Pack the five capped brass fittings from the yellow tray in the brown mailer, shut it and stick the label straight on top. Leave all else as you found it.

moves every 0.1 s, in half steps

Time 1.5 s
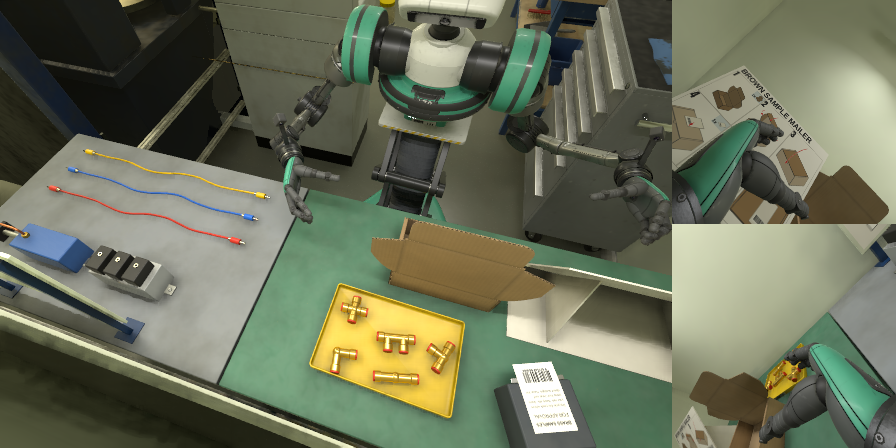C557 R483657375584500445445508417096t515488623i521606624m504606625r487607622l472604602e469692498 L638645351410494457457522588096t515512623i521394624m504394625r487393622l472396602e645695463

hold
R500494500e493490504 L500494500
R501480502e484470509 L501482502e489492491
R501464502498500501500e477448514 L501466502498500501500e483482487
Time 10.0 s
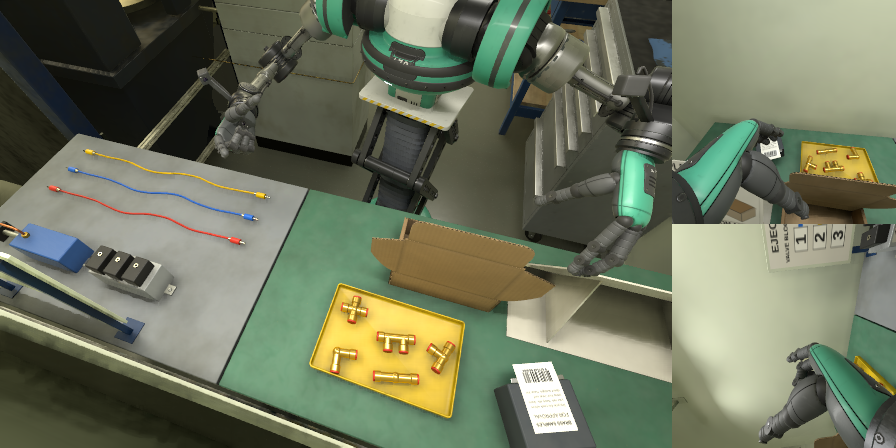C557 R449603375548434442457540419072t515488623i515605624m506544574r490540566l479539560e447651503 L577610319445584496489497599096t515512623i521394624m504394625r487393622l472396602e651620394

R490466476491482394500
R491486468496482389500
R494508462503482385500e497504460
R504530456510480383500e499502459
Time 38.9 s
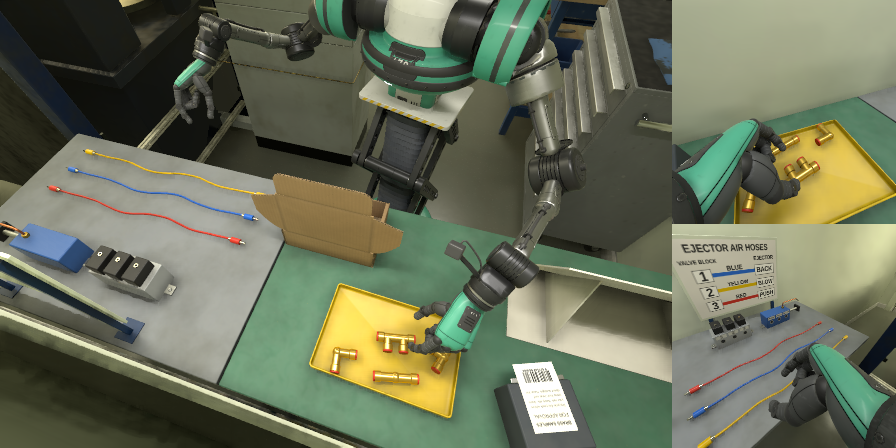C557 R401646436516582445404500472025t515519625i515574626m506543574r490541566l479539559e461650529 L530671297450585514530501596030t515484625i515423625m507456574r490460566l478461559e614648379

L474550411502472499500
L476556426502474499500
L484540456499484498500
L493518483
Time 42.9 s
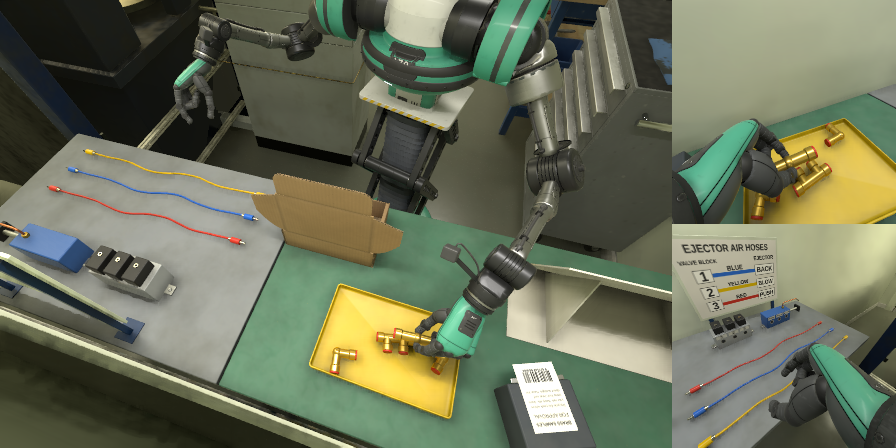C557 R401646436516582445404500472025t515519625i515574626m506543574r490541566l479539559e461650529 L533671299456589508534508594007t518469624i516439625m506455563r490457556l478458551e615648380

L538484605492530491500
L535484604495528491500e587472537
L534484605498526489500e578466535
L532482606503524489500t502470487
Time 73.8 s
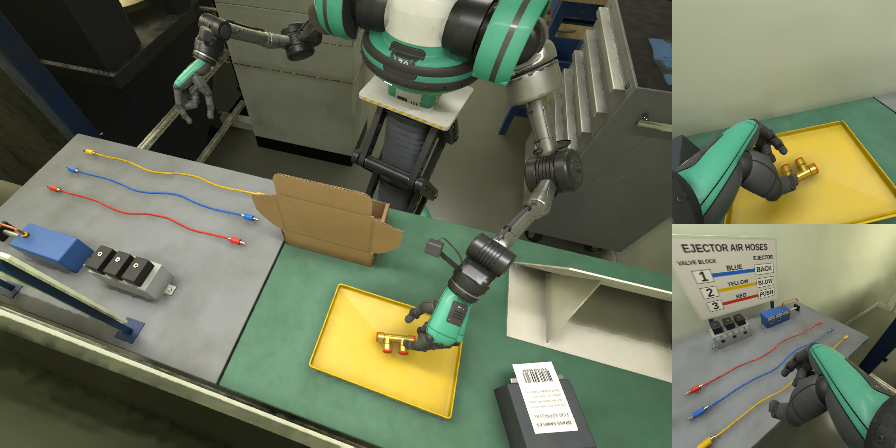C557 R401646436516582445404500472025t515519625i515574626m506543574r490541566l479539559e461650529 L527673299452587507517502599019t515477625i515430626m507456574r490460566l478461560e613649380

hold
L497506495
L501500502
hold
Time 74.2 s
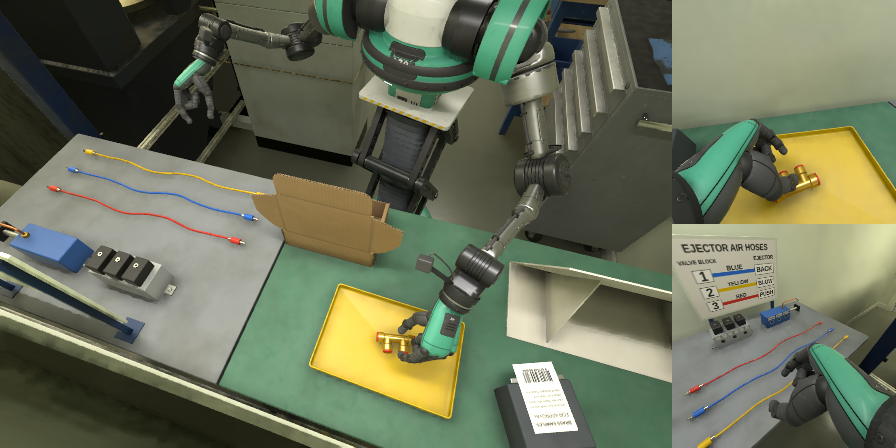C557 R401646436516582445404500472025t515519625i515574626m506543574r490541566l479539559e461650529 L525676296450587506512500599019t515477625i515430626m507456574r490460566l478461560e609650380

hold
L495520503500504500500t500501500i500499500
L489540504500508500500t500507500i500493500
L486552508500510500500t500512500i500488500
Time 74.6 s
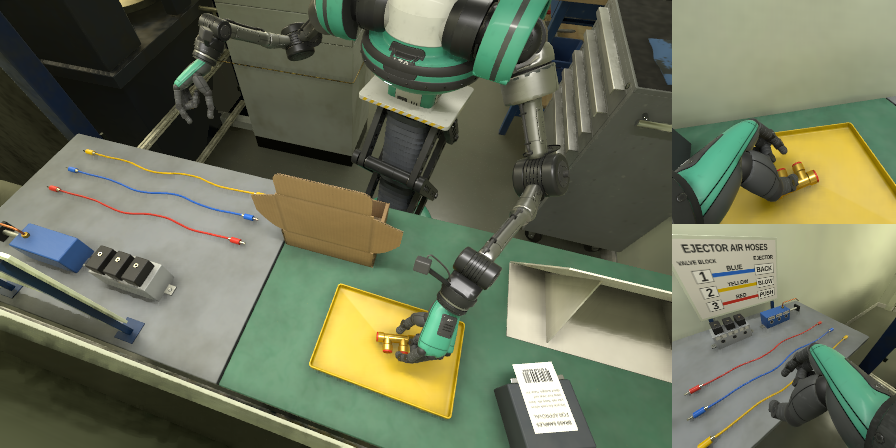C557 R401646436516582445404500472025t515519625i515574626m506543574r490541566l479539559e461650529 L524680296451587507514500599022t515479625i515428626m507456574r490460566l478461560e608651380

L487548505500508500500t500512500i500488500
L489548504
L490542503
L495526503
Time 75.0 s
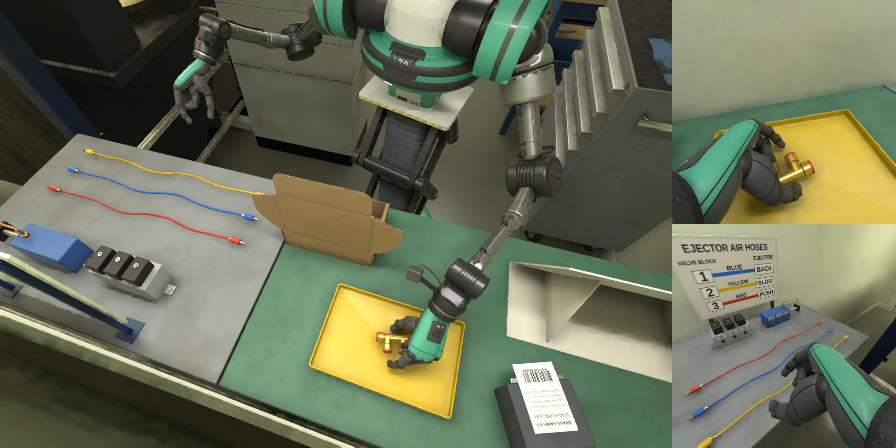C557 R401646436516582445404500472025t515519625i515574626m506543574r490541566l479539559e461650529 L521690297451587509518500598039t515491625i515416626m506456574r490460566l478461560e605653382

L497510502
hold
hold
L500498500501500497500t500496500i500502500
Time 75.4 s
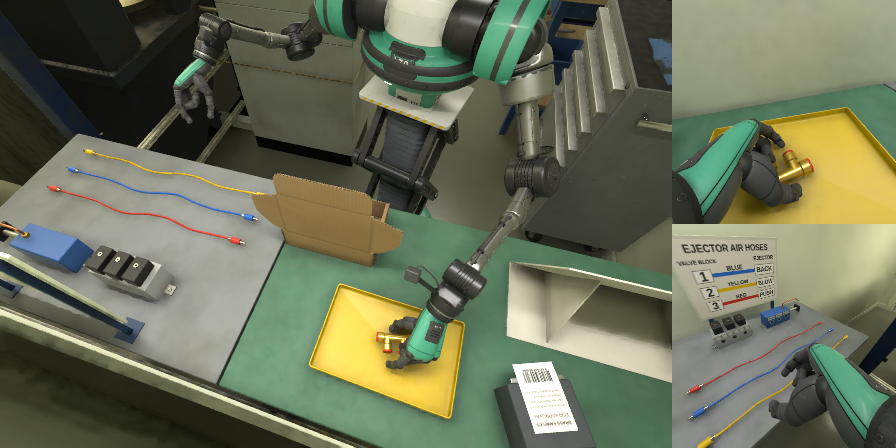C557 R401646436516582445404500472025t515519625i515574626m506543574r490541566l479539559e461650529 L521691297451587509518500598040t515491625i515416626m506456574r490460566l478461560e605653382

L500492500500500496500t500490500i500507500
L500494500499500498500t500487500i500511500
L499496498499500503500t500493500i500511500
Lt500502500i500509500
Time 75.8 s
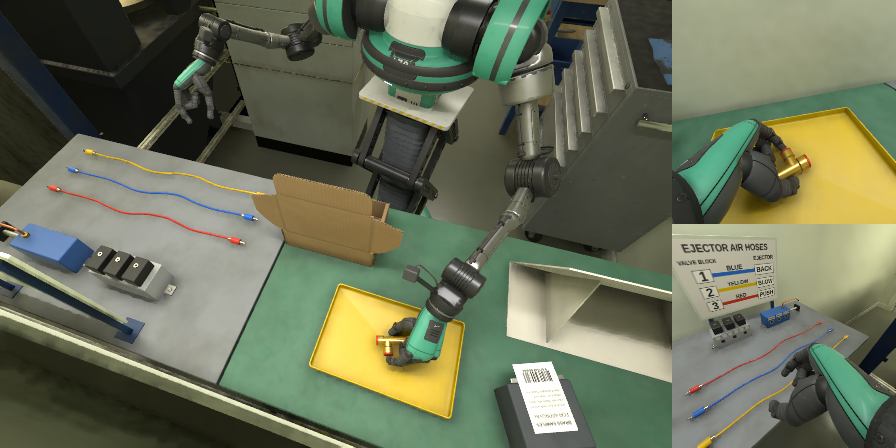C557 R401646436516582445404500472025t515519625i515574626m506543574r490541566l479539559e461650529 L521690297452587508518500598025t515481625i515425626m506456574r490460566l478461560e605653382

L500498500501500502500t501491498i501510498m500500499r500500499l500500499
Lt502476494i503521494m500500497r500500497l501500497
Lt503465489i504528489
L502490499t503468490m500500497r500500497l501499497
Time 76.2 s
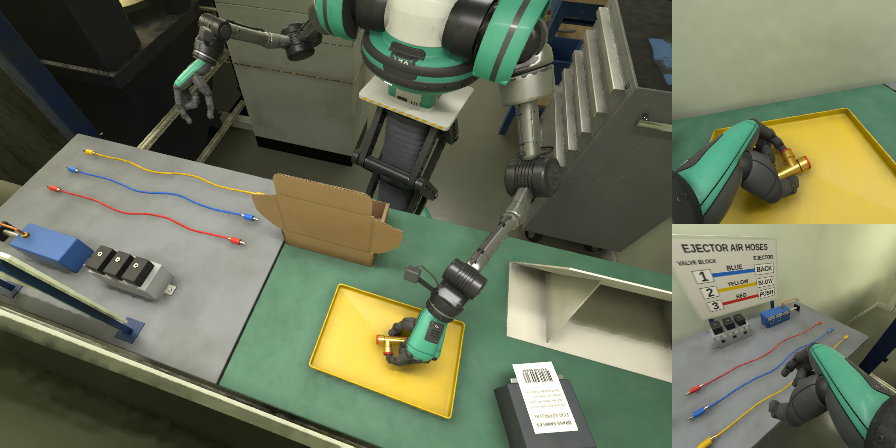C557 R401646436516582445404500472025t515519625i515574626m506543574r490541566l479539559e461650529 L521690297451587509518500598022t515480624i516429625m507456572r490460564l479461557e605653382

L502478499t504465488i504532488m500500497r500500497l501499497
L503456498t504466489m500500497
L508440498m500500497r500500497l500500498
L512426497m500500497l500500498
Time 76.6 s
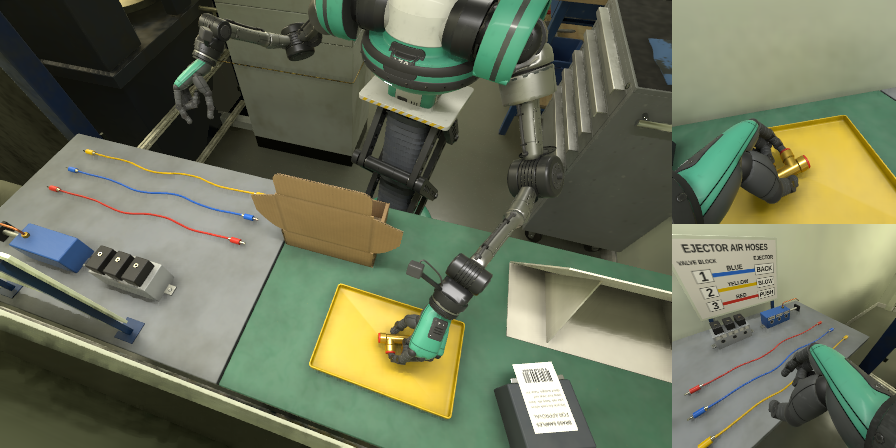C557 R401646436516582445404500472025t515519625i515574626m506543574r490541566l479539559e461650529 L522683297451587509517500598022t514479624i514429625m507456568r490460560l479460554e606652381

L513426499m500500497r500499497l500500498
L509450499
Lm500500497r500499498l500499498
hold
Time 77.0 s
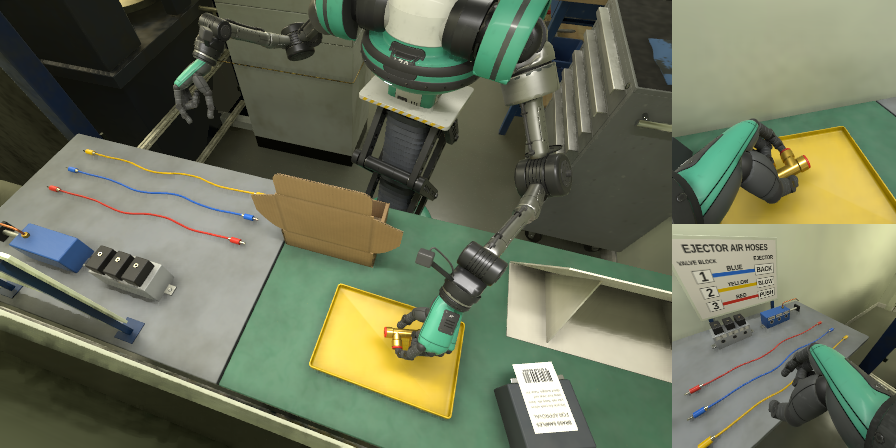C557 R401646436516582445404500472025t515519625i515574626m506543574r490541566l479539559e461650529 L524673297451587509517500598022t514479624i515429625m507456565r490459558l479460552e608649379

hold
L520490539505510504500m500499499r500499499l500499499
L541484578510520506500
L553482599510526506500
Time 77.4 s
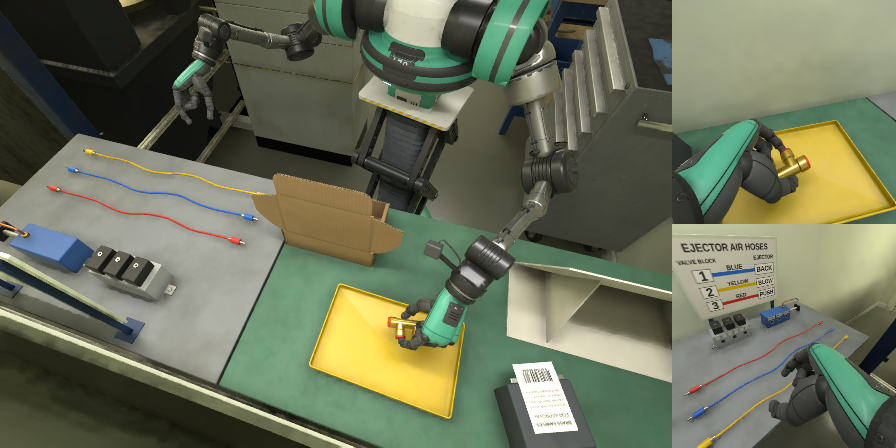C557 R401646435516582445404500472025t515519625i515574626m506543574r490541566l479539559e461650529 L527672304450585514524497597022t514479624i515429625m507455563r490458556l478458551e615649382

L549482601512526505500
L544482604513526502500e579478537
L538482605511526498500e573474534
L530484607509526495500e560474532
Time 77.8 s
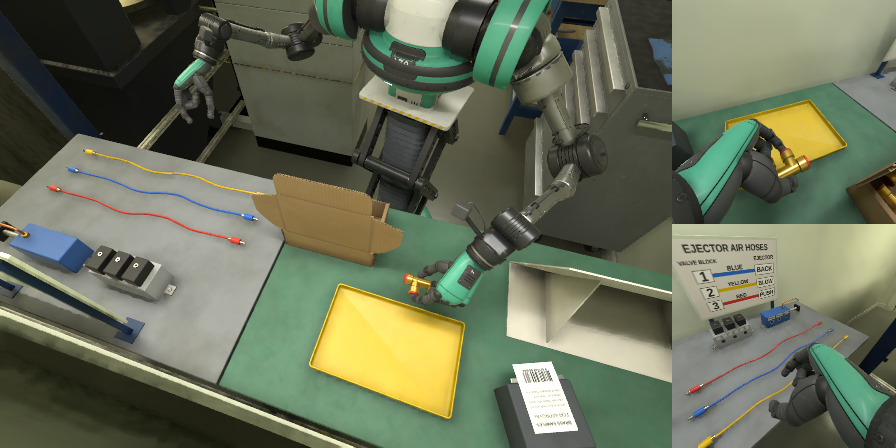C557 R401646436516582445404500472025t515519625i515574626m506543574r490541566l479539559e461650529 L536668326452583528540492591022t514479624i515429625m507455563r490458556l478458550e631646390

L522484610508526491500e549476529
L510484612508524486500e538474517
L495486611506522483500
L474488610503520477500
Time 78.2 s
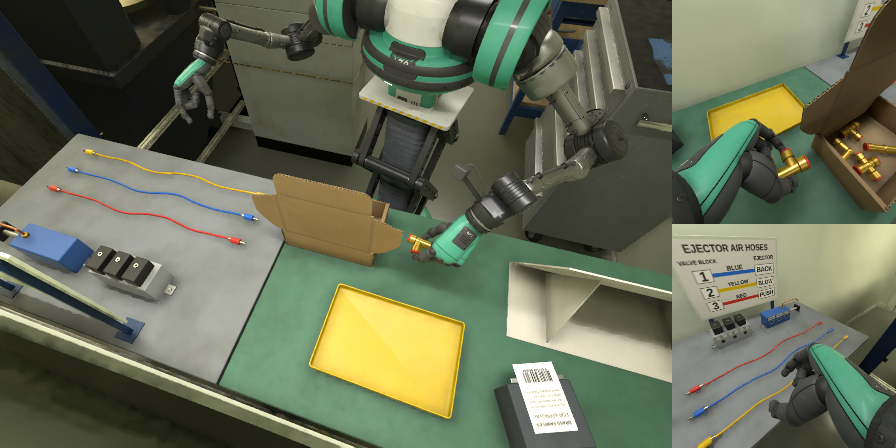C557 R401646436516582445404500472025t515519625i515574626m506543574r490541566l479539559e461650529 L538666348465585539553484583022t514479624i515429625m507455563r490458556l478458550e639641394

L455488605499520475500
L433490592497516474500
L415494577494510478500
L401494560491506484500
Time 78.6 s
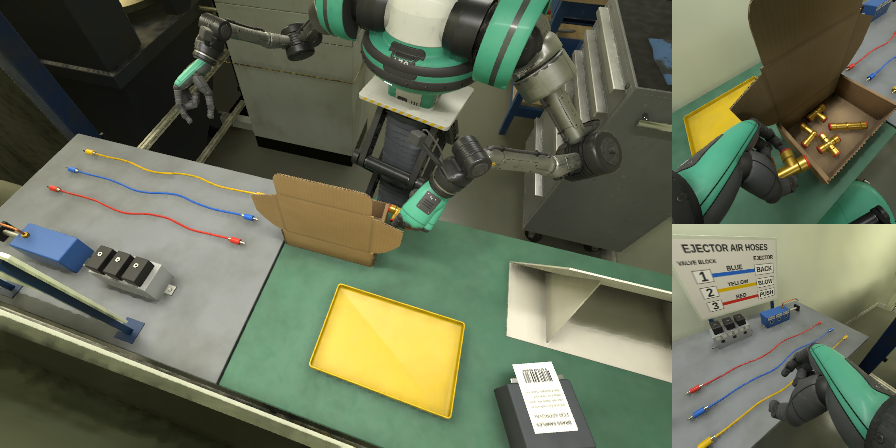C557 R401646436516582445404500472025t515519625i515574626m506543574r490541566l479539559e461650529 L527665367484591539558476578022t514479624i515429625m507455563r490458556l478458550e628643384

L395494550489504493500
L390494538488502500500
L390498529489500504500
L389502521487498510500
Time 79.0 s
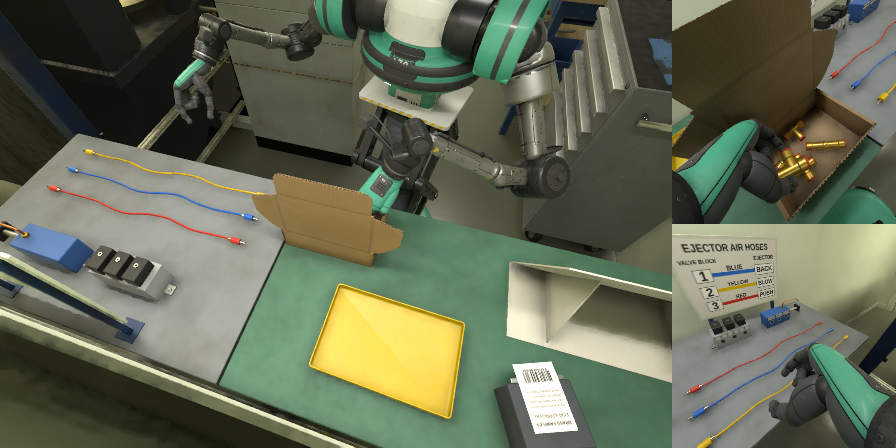C557 R401646436516582445404500472025t515519625i515574626m506543574r490541566l479539559e461650529 L505665375487594533558481579022t514479624i515429625m507455563r490458556l478458550e604651379

L390506513487498514500
L390512511487496517500
L395524506487496517500
L414548504488498516500
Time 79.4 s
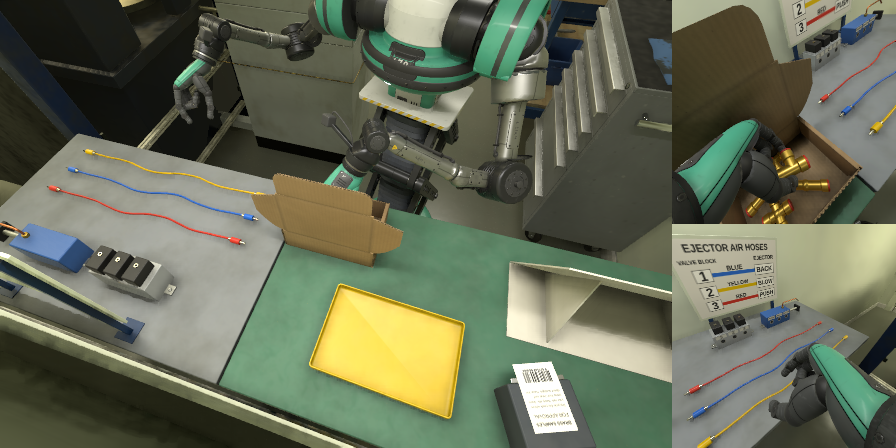C557 R401646436516582445404500472025t515519625i515574626m506543574r490541566l479539559e461650529 L482667377478595524558493581022t514479624i515429625m507455563r490458556l478458550e586654381

L439574499492498514500
L471592498
L492594498
L502578499
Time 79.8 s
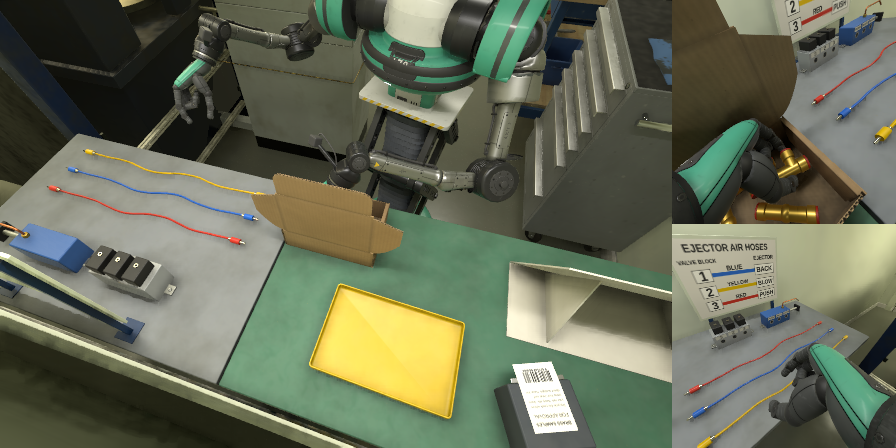C557 R401646436516582445404500472025t515519625i515574626m506543574r490541566l479539559e461650529 L473684377473594520558499582022t514479624i515429625m507455563r490458556l478458550e585659386

L503554498
L503526498t505465488r499499499
hold
hold
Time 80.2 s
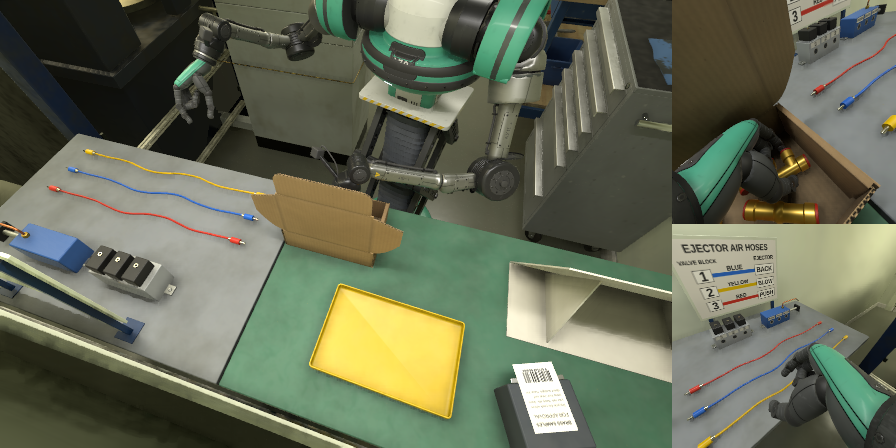C557 R401646436516582445404500472025t515519625i515574626m506543574r490541566l479539559e461650529 L473691376472594520558500582022t515479624i515429625m507455563r490457556l478458550e586660388

hold
L503504498t503474493i503525493
L506498499t501491498i501509498
L508468498499500498500t500501500i500499500
L503432498e492484479
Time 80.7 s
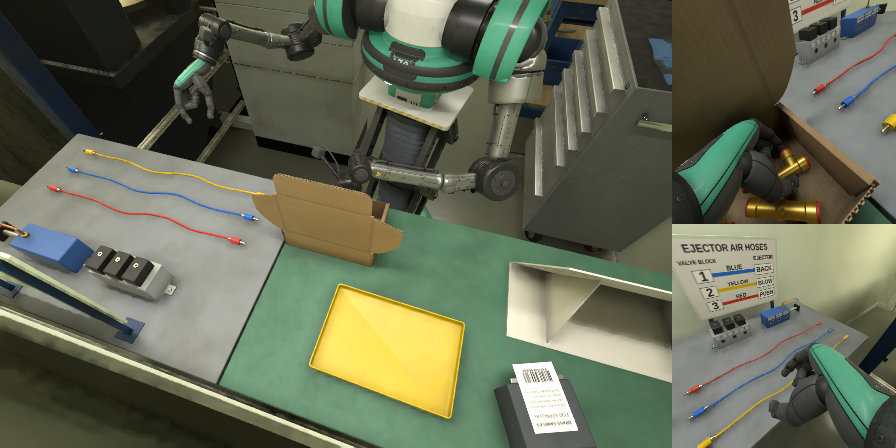C557 R401646436516582445404500472025t515519625i515574626m506543574r490541566l479539559e461650529 L474689376472594520558500582024t515480624i514427625m507455563r490457556l478458550e587660388

L499402498t500501500i501499500
L502396503t500505500i500496500m500501502r500501502l500501501
L507396519t500507500i500493500m500501506r500502504l500501503
L511406531t500505500m500502507l501502506
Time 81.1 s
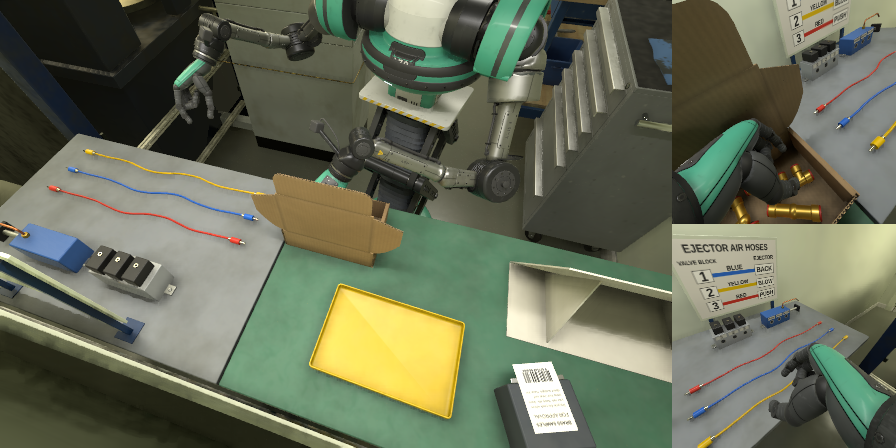C557 R401646436516582445404500472025t515519625i515574626m506543574r490541566l479539559e461650529 L475669377472594520557500582029t515484624i515423625m507456565r490458557l478459552e583656383

L508440525m500501507r500501506l501501504
Lm500500505
L501496502m500499504r500500504l501501503
hold
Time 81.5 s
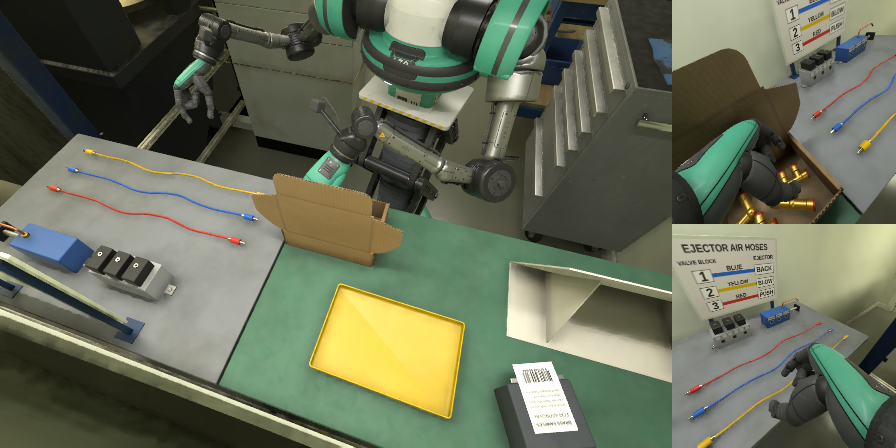C557 R401646436516582445404500472025t515519625i515574626m506543574r490541566l479539559e461650529 L476661381472594520558500582033t515487624i515420625m507457573r490459563l478460556e580655382

Lr500500502 B500500501
Lr500500502l500500502 B497496506
B491488517
L499500503 B485479529
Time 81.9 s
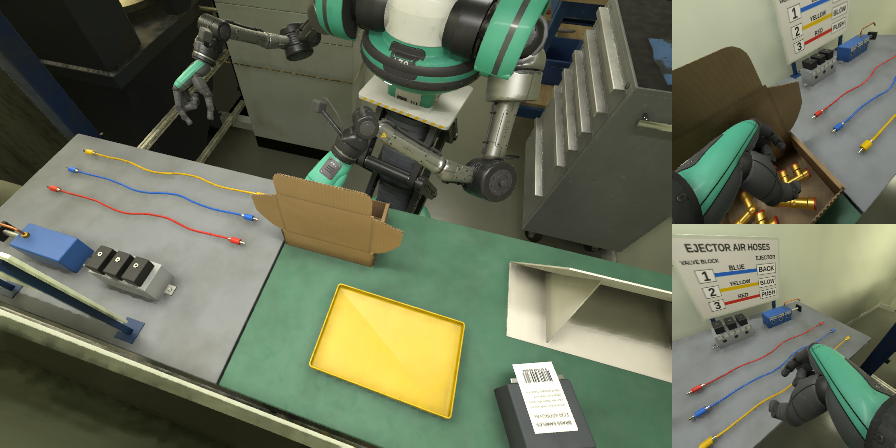C557 R401646434517582446405500470025t515519625i515574626m506543574r490541566l479539559e459650530 L477661381472594520556500583033t515487624i515420625m507456574r490459566l479461559e581655385

B480472538
B477468544
B476467547
B477468546
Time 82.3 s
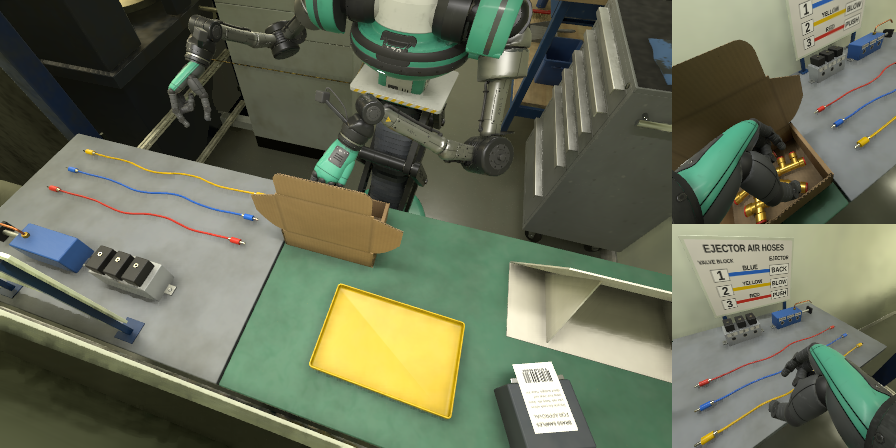C557 R400646433524582447409500459025t515519625i515574626m506543574r490541566l479539559e446650533 L481661389470594516546500589033t515487624i515420625m507456574r490459566l478461560e585655404

B480472540
B484478531
B490486519
hold
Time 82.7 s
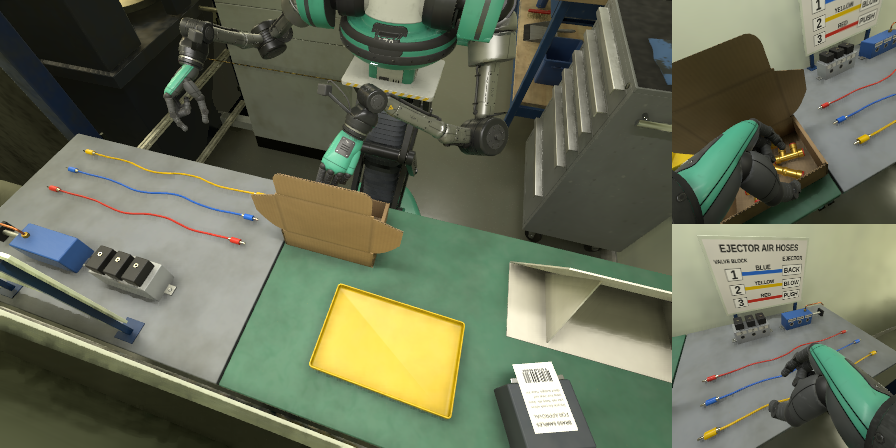C557 R399646430528582450413500451025t515519625i515574626m506543574r490541566l479539559e436650534 L484661394469594513538500593033t515487624i515420625m507456574r490459566l478461560e586655418

hold
hold
hold
hold
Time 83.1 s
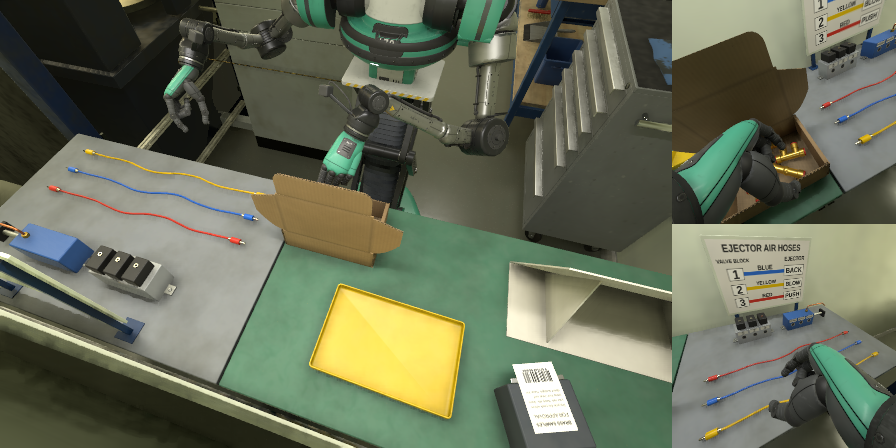C557 R400646429528582450413500450025t515519625i515574626m506543574r490541566l479539559e436650534 L485661393468594513537500593033t515487624i515420625m507456574r490459566l478461560e586655418

hold
hold
hold
hold
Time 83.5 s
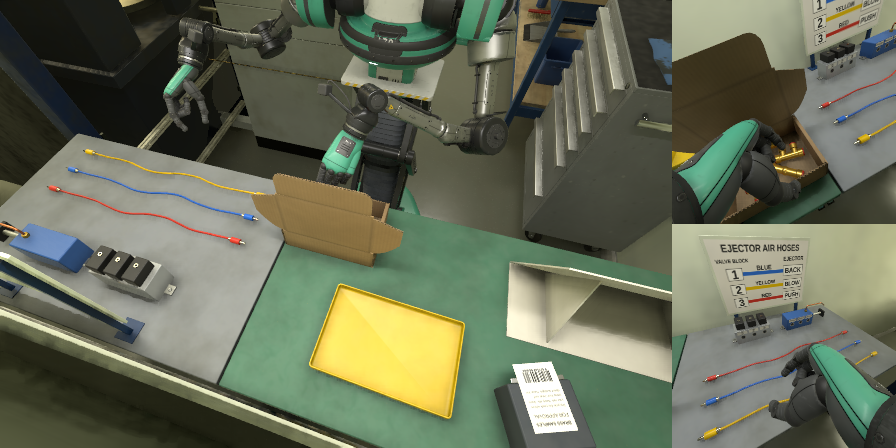C557 R399646430528582450413500450025t515519625i515574626m506543574r490541566l479539559e436650534 L485661393468594513537500593033t515487624i515420625m507456574r490459566l478461560e586655419

hold
R526522488488494508500t500499500i500501500 L532480482510496499500t500501500i500498500
R551544474477490515500t500494500i500506500 L566460461522490495500
R570554462472488519500t500493500i500507500 L584448447526488496500
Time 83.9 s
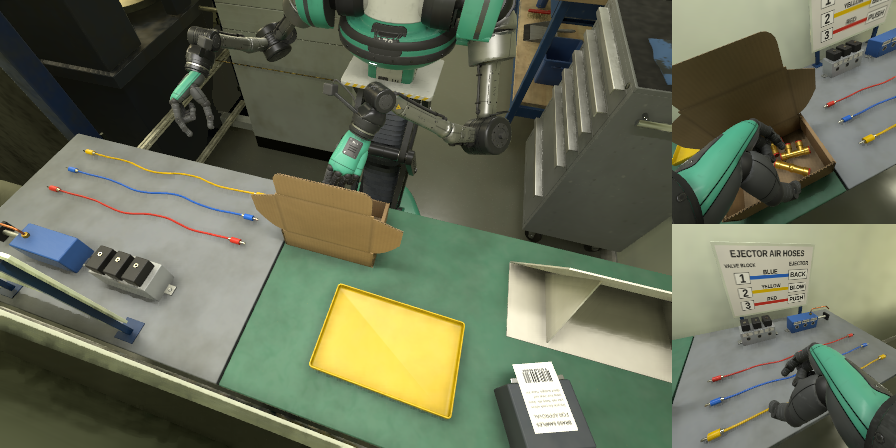C557 R403651427526579445415492448027t515518625i515576626m506543574r490541566l479539559e442654536 L490658390469593518534493594035t515487624i515419625m507456574r490459566l478461560e588654417

R571548453473488523500t500494500 L584448447526488496500t500501500
R572542442478488525500 L581448444524488497500
R571530432485488526500 L577448443522488497500
R566504421498490521500 L574446440518490499500
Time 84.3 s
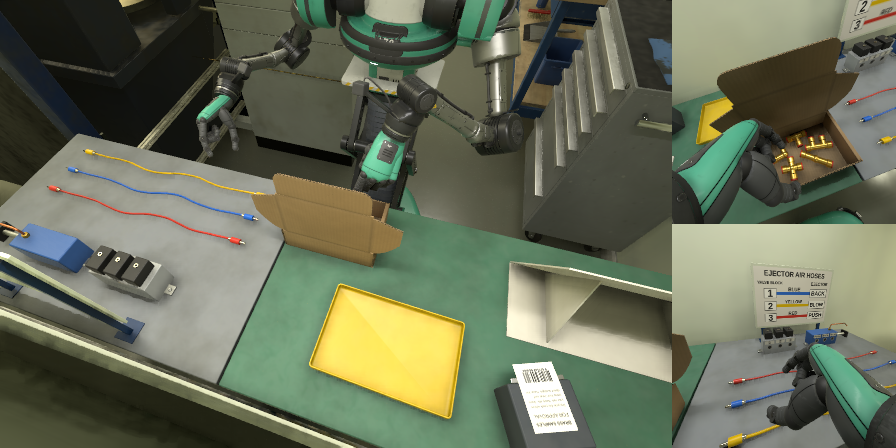C557 R418659415518574435423470444035t515512625i515581626m506543574r490541566l479539559e455661535 L507647379468590531526477594036t515488624i515419625m507456574r490459566l478461560e593649413

R559480413512490517500 L571448439515492502500e535460472
R548454410525490513500 L567446433510494505500e545450470
R538440413531488507500 L562444429506494506500
R534430419534486500500 L553440425501496510500
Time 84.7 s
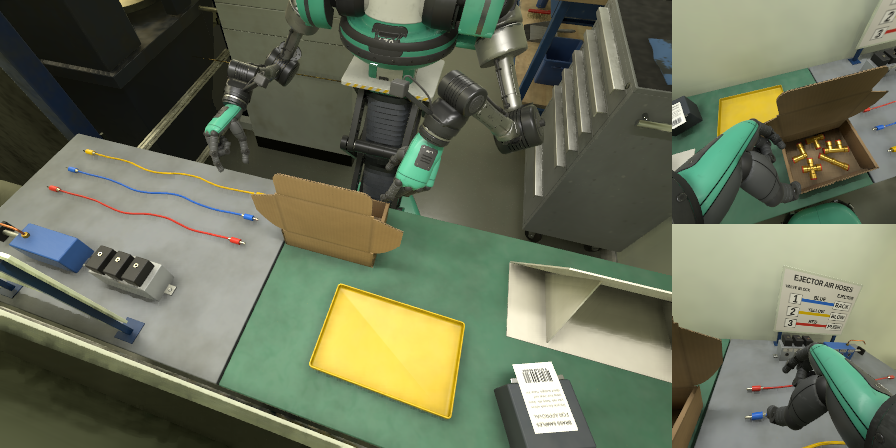C557 R428652398515584448431471434035t515512625i515581626m506543574r490541566l479539559e444663513 L521636367464586536522470593036t515488624i515419625m507456574r490459566l478461560e600641408

R532428426532482494500 L540440425495500512500
R537426428529478491500 L517440426488506516500
R544426430524474489500 L494440431481512520500
R554430431519470486500 L461448447479518521500
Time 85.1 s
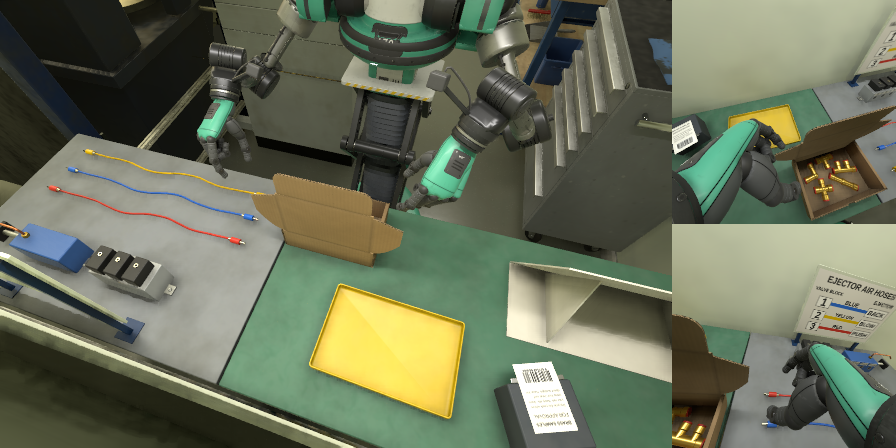C557 R437638384526592469440490420035t515512625i515582626m506543574r490541566l479539559e434652484 L525623351456584532529479593036t515488624i515419625m507456574r490459566l478461560e600634404

R559436434514468483500 L435460465479522519500
R564444436507466483500 L409476490482526518500
R565450440503466482500 L399488506484526517500
R567458444499466482500 L400508516490524516500
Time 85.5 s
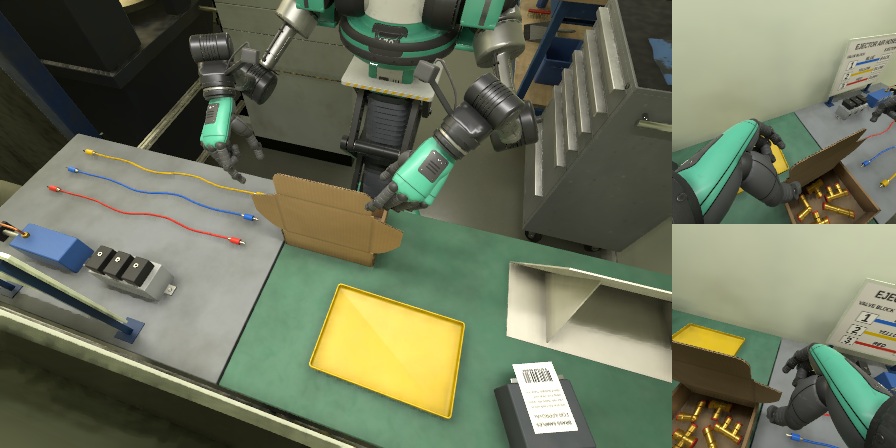C557 R450627371541590485460503408035t515512625i515582626m506543574r490541566l479539559e437641464 L509617347451582530546495588036t515488624i515419625m507456574r490459566l478461560e590632401

R568462448495468483500 L414524520493518512500
R571470451492468481500 L446524516
R573476453492468481500 L478512509
R573492457491470484500
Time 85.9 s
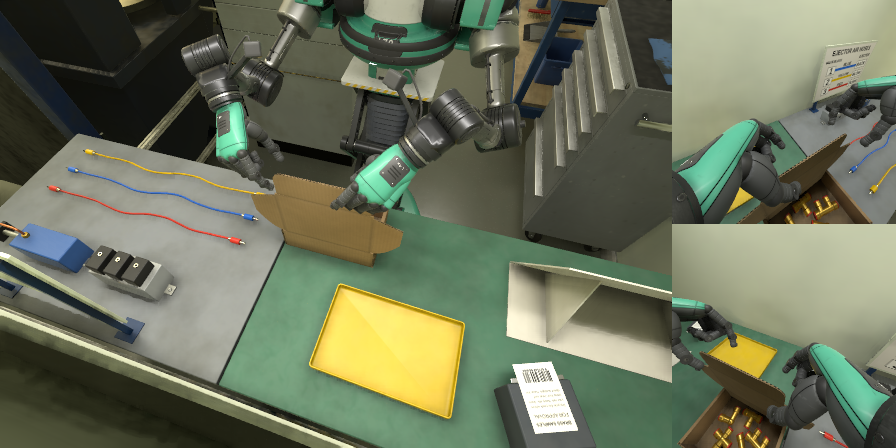C557 R465620362555583494483503401035t515512625i515582626m506543574r490541566l479539559e444635453 L497621350449580532554500584036t515488624i515419625m507456574r490459566l478461560e584634402

R569506464492474488500e519490482
R542512479494486494500e505496494
R514504492497496497500
hold
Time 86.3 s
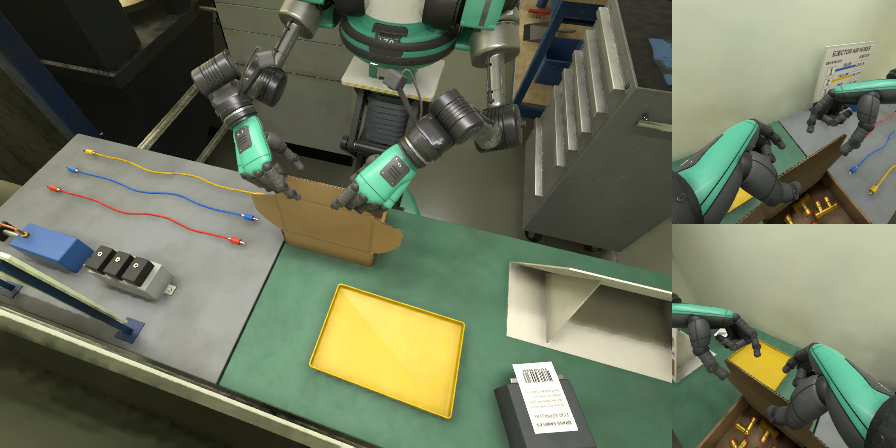C557 R474621357560580498496500400035t515512625i515582626m506543574r490541566l479539559e446634450 L497621350449580532553500585036t515488624i515419625m507456574r490459566l478461560e584634402

hold
L502498499500502500500
L502500499
R502512499t500507500i500495500 L498512499t500495500i500505500
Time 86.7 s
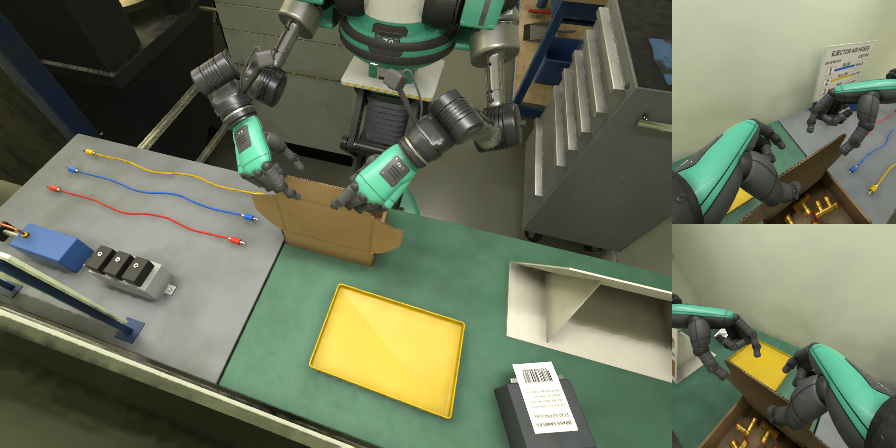C557 R474621357560580497495500400035t515512625i515582626m506543574r490541566l479539559e446634450 L498621350449580532554500584036t515488624i515419625m507456574r490459566l478461560e584634402

R506532500 L492534500
R508548500i500495500 L487552500t500495500i500505500
R510554499t500504500i500494500 L485560498t500496500i500505500
R510546499496504501500t500504500i500494500 L487550498496496501500t500496500
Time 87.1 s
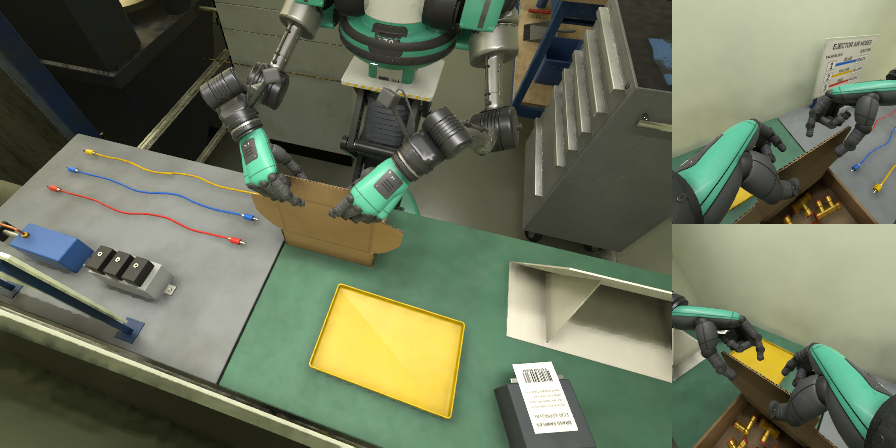C557 R476629357560580497495500400026t515519625i515575626m506543574r490541566l479539559e447638453 L495630349449580533554500584027t515483624i515425625m507456574r490459566l478461560e584638404

R510530497489510504500t500504500i500493500 L489534499490490503500i500504500
R508514498481516508500t500505500i500493500 L492518502481484506500t500496500i500504500
R509504501478518509500t500505500i500493500 L495506504475480508500t500496500i500504500
R507500508472518511500t500505500i500493500 L499500511471480509500t500496500i500504500
